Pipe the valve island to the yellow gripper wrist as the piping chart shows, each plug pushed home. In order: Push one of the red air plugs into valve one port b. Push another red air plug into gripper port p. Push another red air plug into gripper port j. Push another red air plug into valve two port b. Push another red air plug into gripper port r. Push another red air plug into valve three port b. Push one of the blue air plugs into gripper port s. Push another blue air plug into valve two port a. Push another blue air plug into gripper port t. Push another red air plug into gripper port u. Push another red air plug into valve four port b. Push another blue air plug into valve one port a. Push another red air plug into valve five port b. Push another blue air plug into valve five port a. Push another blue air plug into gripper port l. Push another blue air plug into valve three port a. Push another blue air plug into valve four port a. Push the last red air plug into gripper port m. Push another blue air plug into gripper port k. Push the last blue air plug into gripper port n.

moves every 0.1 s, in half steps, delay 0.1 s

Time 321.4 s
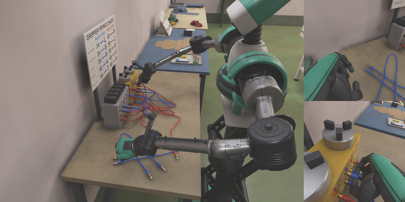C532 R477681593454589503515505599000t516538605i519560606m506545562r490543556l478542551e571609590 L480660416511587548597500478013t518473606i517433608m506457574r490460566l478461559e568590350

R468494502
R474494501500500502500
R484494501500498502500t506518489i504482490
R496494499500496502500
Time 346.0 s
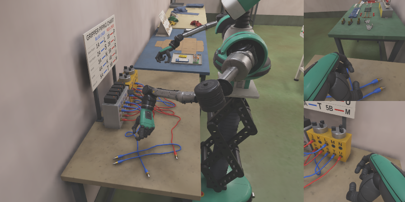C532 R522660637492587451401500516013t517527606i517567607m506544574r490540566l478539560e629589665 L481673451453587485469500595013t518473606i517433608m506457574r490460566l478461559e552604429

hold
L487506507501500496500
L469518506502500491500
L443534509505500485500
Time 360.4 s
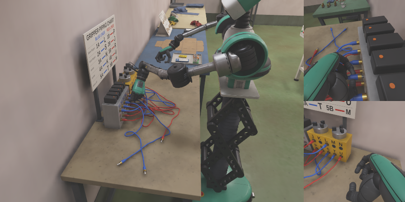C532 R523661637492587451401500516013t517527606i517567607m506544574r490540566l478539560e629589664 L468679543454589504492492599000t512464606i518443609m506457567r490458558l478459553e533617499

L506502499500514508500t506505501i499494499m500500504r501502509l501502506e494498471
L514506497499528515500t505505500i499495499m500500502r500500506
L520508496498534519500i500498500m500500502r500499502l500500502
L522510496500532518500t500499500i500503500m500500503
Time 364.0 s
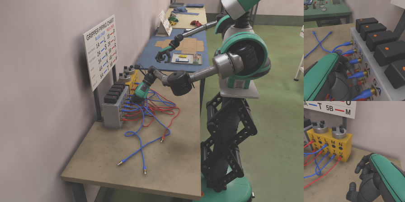C532 R522661636491587451402500517013t517527606i517567607m506544574r490540566l478539560e629589664 L470680543444581517519492598000t517463606i518443609m507455563r489457556l478458551e532620485

R485502436500516498500 Lt501498498i501502495m500500506r500501504l500501503
R485504417500518498500 L502498500t500508500i499492498m500503509r500501506l501503506
R488508400502518500500 L506494499500504500500t499509501i498490498m500501508r500501504l501502507
R495516385504516499500 L512488498500506498500t499511502i498490500m500500506r500500503
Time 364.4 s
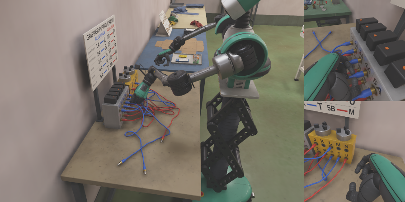C532 R519662619487587453404501528013t517527606i517567607m506544574r490540566l478539560e625593665 L471680543444581518520492598006t518468606i518437607m507457572r490459562l478461557e532620485

R501522375504514499500 L525480493500510498500t499506501i498493500r500500502l500500502
R509526372504510499500 L540466488499516496500t500502500i499496500r500500502l500500501
R513528371506508499500 L549458480497526495500t500499500i500501501r500500502
R515528371506506499500e422580469 L551454467497536495500t500499500l501500501e499468414
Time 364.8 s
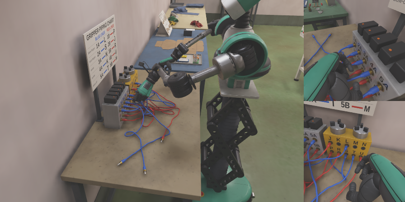C532 R521667592484589457407501536013t517527606i517567607m506544574r490540566l478539560e612606662 L478673541449583524532492595015t517474607i517431607m507456575r490459564l478461559e532618475

R517530370506506499500e416586456 L540458447495544495500r500501501e507458393
R517530370508506498500e414590440 L526464427495550495500i500502500r500501501e523454373
R516532368507506496500e415592421 L515472413495556497500e543452361
R516530368505506497500e420586408 L510472408494558499500e564446361
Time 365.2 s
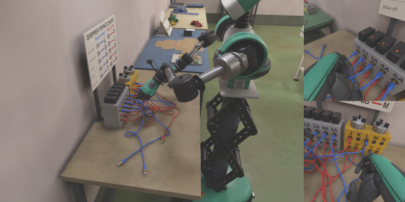C532 R525673565483591461408500540013t517527606i517567607m506544574r490540566l478539560e595625650 L485665528462585537563494578013t517473607i517433608m507456575r490460565l479461560e537608449

R519532370505506497500e428580394 L510476406494558499500e582448369
R519530370505504497500e436572384 L508478409496558499500e596450381
R517530370505504497500e445560377 L510484408496558501500e608454397
R517530372505506497500e455550370 L510490406496558503500
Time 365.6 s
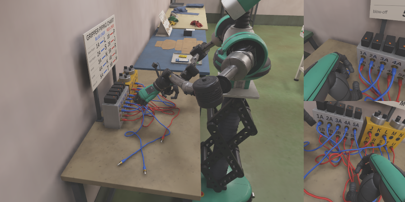C532 R528680537484592466410500544013t517527606i517567607m506544574r490540566l478539560e581640626 L488662509481587546589496545013t517473607i517434608m507456575r490460566l479461560e556598424

R516530387506506499500e470536382 L507492411498556502500
R512534410504504499500e485524407 L506496417500552502500
R509536433502502498500 L505498425500548502500
R507538462 L503500434500540502500
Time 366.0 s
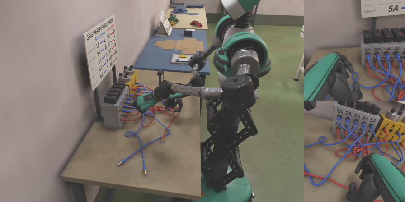C532 R531687517484594469412500547013t517527606i517567607m506544574r490540566l478539560e577646605 L491661491498587549600498508013t517473607i517434608m507456575r490460566l479461560e575592414

R503540485500500500500 L503500442500536502500
R501542494 L501498447498534502500
R500536498500500500500 L501498455500530502500
R500528500 L501500465500524502500
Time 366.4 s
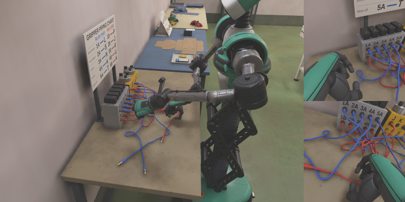C532 R532696515484594470412500547013t517527606i517567607m506544574r490540566l478539560e579648602 L492660479509587549598499482013t517473607i517434608m507456575r490460566l479461560e580590412

R500514500 L502500481
R500504500 L501498496
L500498502500502500500
hold
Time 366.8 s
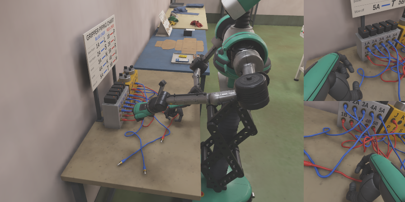C532 R532697515484594469412500547013t517527606i517567607m506544574r490540566l478539560e579649601 L492660478511587548597500478013t517473607i517434608m507456575r490460566l479461560e581590412

hold
R494510501t500503500i500498500
R490524502t500502499e496498499
R486534503498500502500t501509497i501492497m500500498r500500498l500500498e498500498
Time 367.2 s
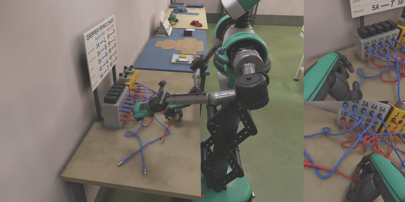C532 R530701515484594469412500547010t517529606i517565607m506544574r490540566l478539560e579648601 L492660478511587548597500478013t517473607i517434608m507456575r490460566l479461560e580590412

R486538503t500502500i500497500m500499500r500500499l501500500e502502498 L500500500
R493532504t501506498i501493497m500500499r500500499l501500499
R496520503t500497502i500501502m500500501r500500501l500500501
R500510500t500501500i500497500
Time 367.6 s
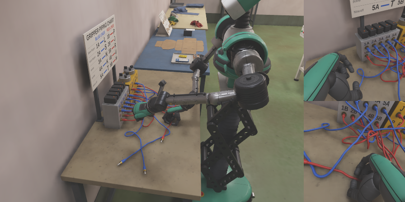C532 R529706515483593468411500547002t518534604i518560606m507543573r490540565l479539559e580649601 L492660478511587548597500478013t517473607i517434608m507456575r490460566l479461560e580590412

R500506502t499497503i499503503l500500501
Rt499496503i499504502
Rt499495503i499504502
R500508502t499499502i500500502 L500500500
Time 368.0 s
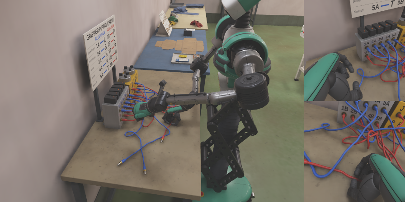C532 R529706515483593468412500547003t518534605i518561607m507544574r490540566l479539560e580649601 L492660478511587548597500478013t517473607i517434608m507456575r490460566l479461560e580590412

R500514502t499502502i500497502
R500518502
Rt499503501i500496501
Ri500496501
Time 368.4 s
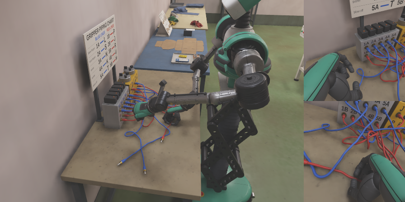C532 R529706515483593468411499547000t518536605i519558607m507544574r490540566l479539560e580649601 L493660478511587548597500478013t517473607i517434608m507456575r490460566l479461560e581590412

Rt499502501i500496501
Ri500497501
Rt499502501i500497501
Ri500497501
Rt499502501i500497501
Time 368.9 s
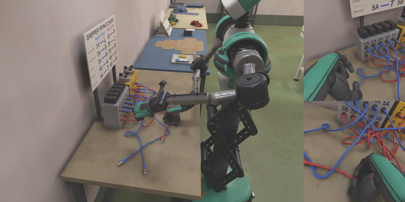C532 R528706515482593468412499547000t518537605i519554607m507544574r490540566l479539560e580649601 L492660478511587548597500478013t517473607i517434608m507456575r490460566l479461560e581590412

Rt499503501i500496501
Rt500502499i501497499
Rt501511494i502490494m500500498r500500497l500500498
R502520502t502519489i504483488m500500497l501500497
Rt502521488i504482487m500500497r500500497
Rt502520488m500500497r500500497l501501497
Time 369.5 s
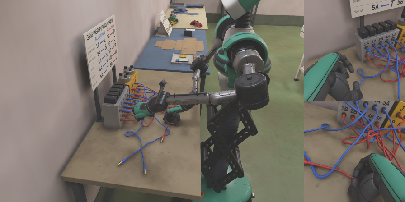C532 R529706515483593468412499547000t519538604i520554606m507544572r490540564l479539557e580649601 L492660478511587548597500478013t517473607i517434608m507456575r490460566l479461560e581590412

Rm500500497r500500497
Rm500500497r500500497l500500498
R503514505m500500497r500500497l500500498
R506508509i504482488m500500497l500500498
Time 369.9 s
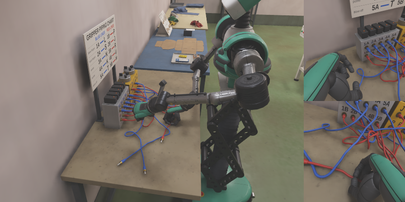C532 R529706515483593468411499546000t518538605i519554606m507544568r490540560l479540555e580649601 L492660478511587548597500478013t517473607i517434608m507456575r490460566l479461560e581590412

R511502516m500500497r500501497l500501498
R519496525m500500497l500501498
R525494534t502520487i504481487
R531494541t502519487i504482487m500501498r500501499l500501499e513496542
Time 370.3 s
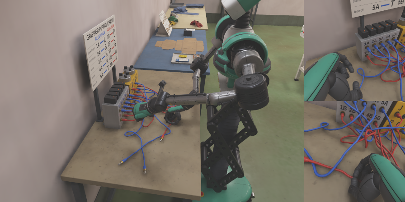C532 R531705518483594469412500547000t518538606i519553607m507544564r490541557l478541552e582649606 L492661477511587548597500478013t517473607i517434608m507456575r490460566l479461560e581590412

R533498544t501516491i503485491m500501498r500501498l500501499e513494546
R533500544t501512494i502489494l500501498
R534502546t501511494i502490494m500501499r500501499l500501499
R534500546i502489493r499502500
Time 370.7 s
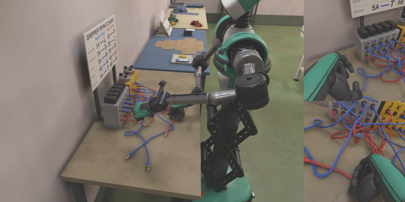C532 R538705528483593469412500547000t518538607i519553609m507545562r490542556l478542550e585648616 L492660478511587548597500478013t517473607i517434608m507456575r490460566l479461560e581590412

R534502546
R534502546m500500501e519488545
R536502546l501499500
R534500546
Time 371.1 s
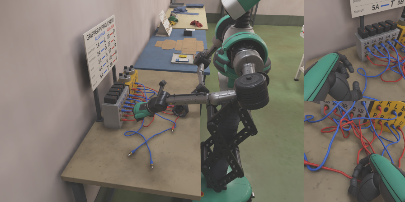C532 R545705538483593469412500547000t518538607i520553609m507545562r489543556l478543550e590646625 L492660478511587548597500478013t517473607i517434608m507456575r490460566l479461560e581590412

R533500544
R533502544
R533502544e522480540
R531502541
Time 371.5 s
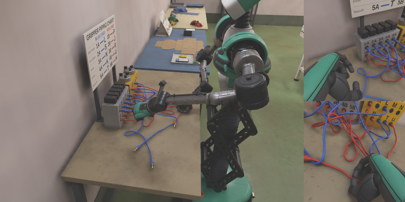C532 R554705548484593469412500547000t518538607i520553609m507545563r489543556l478542550e596643634 L492660478511587548597500478013t517473607i517434608m507456575r490460566l479461560e581590412

R522500530
R514500520
R506500511
hold
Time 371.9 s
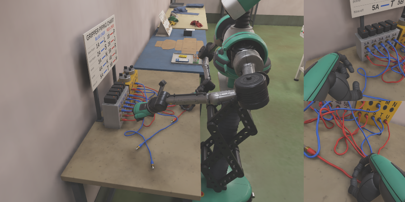C532 R557705553483593469412500547000t518538607i520553609m507545563r489543556l478542550e599641639 L492660478511587548597500478013t517473607i517434608m507456575r490460566l479461560e581590412

hold
hold
hold
L510510510498508500500
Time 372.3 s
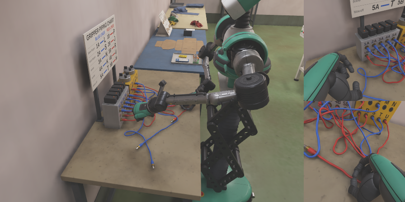C532 R557705553484593469412500547000t518538607i520553609m507545563r489543556l478542550e599641639 L492660478511587548597500478013t517473607i517434608m507456575r490460566l479461560e581590412

L522526520494516501500
L538548537491530504500
L551564549489542504500
L560574557487548507500
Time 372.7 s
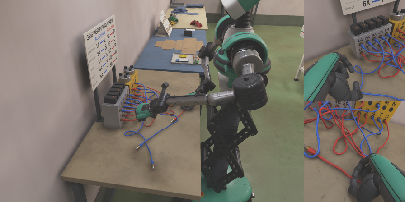C532 R557705553484594469412500547000t518538607i520553609m507545563r489543556l478542550e599641639 L498668483517589542593500462013t517473607i517434608m507456575r490460566l479461560e577592413

L561576559485550507500
L555578550489544506500
L540574539493532506500
L523570522495518505500
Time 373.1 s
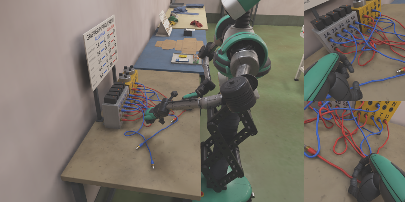C532 R557705553484593469412500547000t518538607i520553609m507545563r489543556l478542550e599641639 L511684494524593527575500434013t517473607i517434608m507456575r490460566l479461560e568597417

L510562510498508502500
L504548501e480514512
L500530500
L498514498
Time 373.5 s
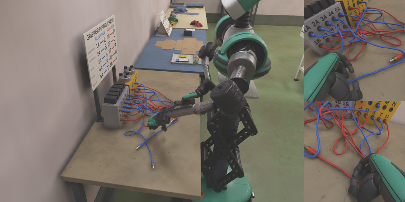C532 R557705553484593469412500547000t518538607i520553608m507545563r489543556l478542550e599641639 L513696496525594524571500429013t517473607i517434608m507456575r490460566l479461560e564601420

hold
hold
hold
hold
L497510505t500498500i500503500
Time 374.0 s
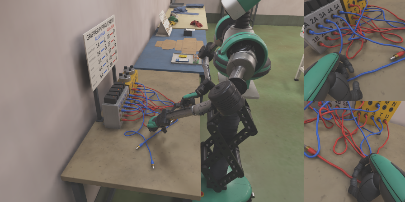C532 R557705553484593469412500547000t518538607i520553609m507545563r489543556l478542550e599641639 L513697495524594524571500429013t517473607i517434608m507456575r490460566l479461560e564601420

L492522510t500498499i500503499
L489534515500498498500t501491497i502509496m500500498r500500499l500500498
L489540515t500497500i500502500m499500500r500500501l500500499
L494532509t501494498i501506498m500500499r500500499l500500499
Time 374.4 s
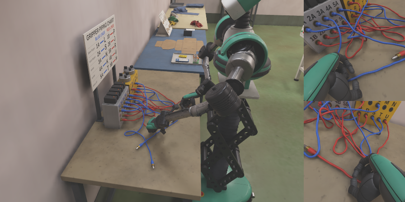C532 R557705553484594469412500547000t518538607i520553609m507545563r489543556l478542550e599641639 L511703498525594524571499430005t518468605i518440606m507456574r490460565l479461559e560605423

L498520502t500503501i499497502m500500501r500500501l500500501
L500508498t500502501
L500502500
hold
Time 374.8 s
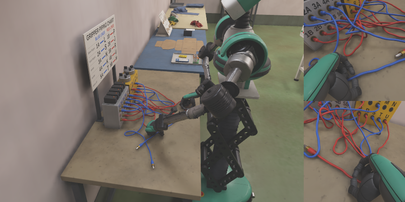C532 R557705553483593469412500547000t518538607i520553609m507545563r489543556l478542550e599641639 L510706498525594524571499430005t518467605i518439607m506456574r490460566l478461560e559607424

Lt499502501
Lt499499501i500501501
Lt499497501i500504501
hold
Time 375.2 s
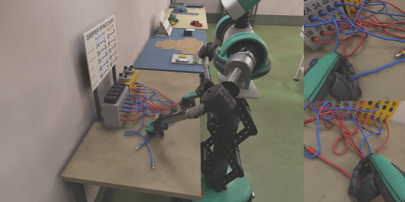C532 R557705553484593469412500547000t518538607i520553608m507545563r489543556l478542550e599641639 L510706498525594524571499430005t518467606i518439607m506456574r490460566l478461560e559607424

Lt500496500i501505500
Li501505500
Li501505500
Li500504500
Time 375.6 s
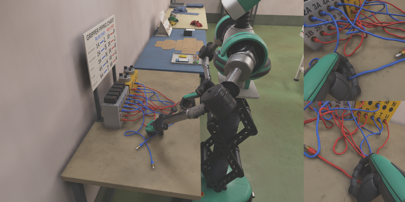C532 R557705553484593469412500547000t518538607i520553608m507545563r489543556l478542550e599641639 L510706498525594524571499430000t518464606i519445608m506456574r490460566l478461560e559607424

Lt499497500i500505500
hold
Lt500496500i501505499
Lt501492496i502508495m500500499r500500499l501500499
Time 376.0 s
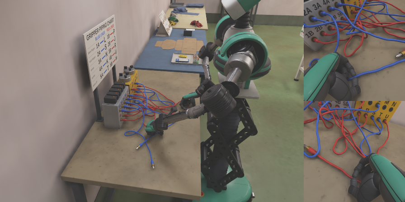C532 R557705553484593469412500547000t518538607i520553608m507545563r489543556l478542550e599641639 L510706499524594524571500430000t518464607i519446609m507456574r490460566l478461560e559607424

Lt502484490i504515489m500500497r500500497l501500497
Lt502478485i504521483
Lt502479486m500500497r500500497l501500497
Li504520485m500500497r500500497l501499497
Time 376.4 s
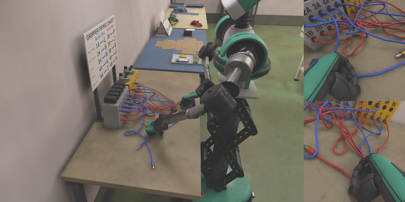C532 R557705553484593469412500547000t518538607i520553608m507545563r489543556l478542550e599641639 L510706499525594524571500430000t518462605i519448607m507456572r490460563l479461557e559607424

Lm500500497
Lm500500497r500500497l500500498
Lm500500497r500499497l500500498
Lm500500497l500500498
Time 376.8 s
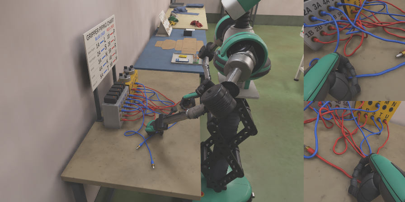C532 R557705553484593469412500547000t518538607i520553608m507545563r489543556l478542550e599641639 L510706498524594524571500430000t519462606i520448607m507456567r490460560l479460554e559607424

Lm500500497r500499497l500499498
R503500505 Lm500500497
R507500513 Lr500499498l500499499
R515500524 Lm500499498l500499499
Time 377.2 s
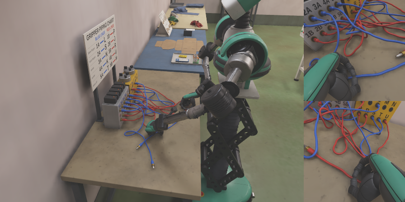C532 R557705554483594469412500547000t518538607i520553608m507545563r489543556l478542550e600640640 L510706498525594524571500430000t519462606i520448607m507456564r490459557l479459552e559607424

R519500535 Lr500499499
R522500540e520472531 Lr499499499
R522500540500500502500
R524500540t501514492i502487491 Li504520485
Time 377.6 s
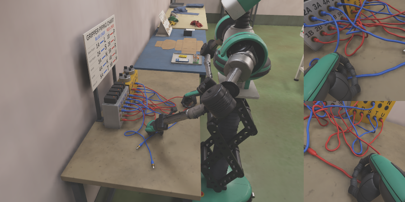C532 R562705562483593469412500547000t518538607i520553608m507545563r489543556l478542550e604635646 L510706498525594524571500430000t519462606i519448607m507455563r490458556l478459551e559607424

R525500542t501516491i502485490 Lr500499500
R525500542t502518489i503484488
R525500542t502520487i504482486
R522500540t502522485i504480484
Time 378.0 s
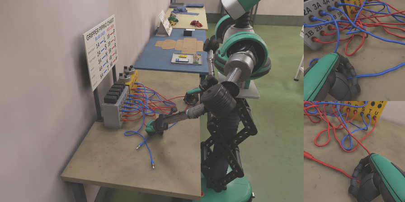C532 R566705570483593469411499546000t518538607i519553609m507545563r489543556l478542550e611629652 L510706499525594525571500430000t519462606i519448607m507455563r490457556l478459551e559607424

R522500536t503523484i505479483
R520502531
R519502523
R515502513
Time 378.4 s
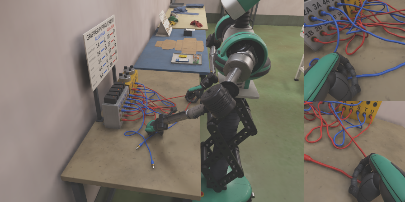C532 R569705576484594469411499545000t518538607i519553609m507545563r490543556l479542551e615623656 L510706498525594525571500430000t519462606i519448607m507455563r490457556l478459551e559607424

hold
R511504506
hold
Li504519486
Lt501486492i503512491m500501503r500501502l500501501
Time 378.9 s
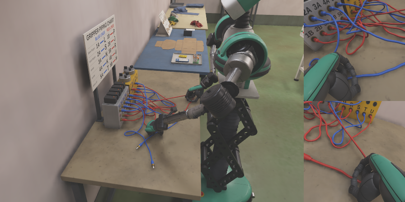C532 R569705577484594469410500544000t518538607i519553609m507545563r490543556l479542551e615623656 L510706498525594525571500430000t519462606i519448607m507455563r490457556l478459551e559607424

Lt500499498i500498497m500501506r500503504l501502506
Lt499509501i498487500m500501510r500501506l501502505
Lt499512503i498486501r500501504
Lt499512503i498486501l500500502
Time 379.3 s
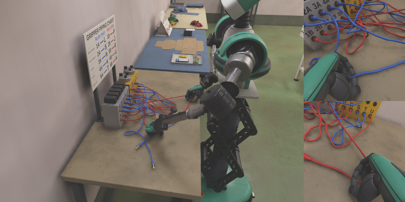C532 R569705577484594469410500544000t518538607i519553609m507545563r490543556l479542551e615623656 L510706498525594525571500430004t518467605i518438607m507457572r490459562l479461556e559607424

Lt499511502i499490501m499500502r500500502l500500502
Li499494501r500500502
Lt499504501i500498500m500500501r500501504l501500503
Lt500493499i501508498m500500499r500501501l501500500
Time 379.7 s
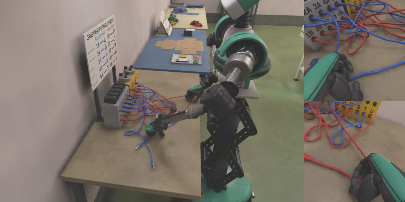C532 R569705577484594469410500544000t518538607i519553609m507545563r490543556l479542551e615623656 L510706498525594524571499430016t518474605i517430607m506457574r490460565l479461559e559606424

R511500504 L506502499t501484495i503516494m500500497r500500498l500499498
R511496506 L504498501t502477491i504521490l501500497
R511488506e499494504 L503490504t501484494i502513494m500500497r500500497l501500497
R511470506 L505468503t498512505i497490506m500500502r500500502l500500502
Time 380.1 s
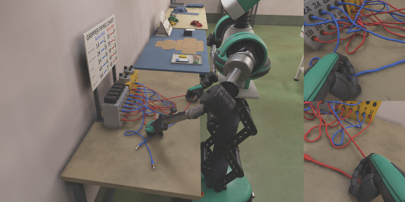C532 R569703577484594469410500544000t518538607i519553609m507545563r490543556l479542551e615622656 L510705498525594524571499430000t518461603i519443603m506457570r490460562l479461556e559606424

R511448506 L504448501t498515505i496488506m500500504r500500502l500500502
R513436504 L502426500t498516505i497487506m500500502r500500502
R511454504 L504418499t500505501i499496501m500500502r500500502l500500502
L504444499i500501499r500500502
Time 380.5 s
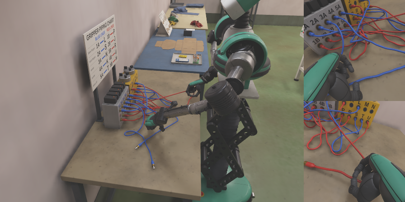C532 R569692577484594469410500545000t518538607i519553609m507545563r490543556l479542551e617617659 L510691498524594524572499430016t517475607i517431609m506457574r490460565l479461559e563599420

R511498504 Lt501497499m500500501
L502496502
hold
hold
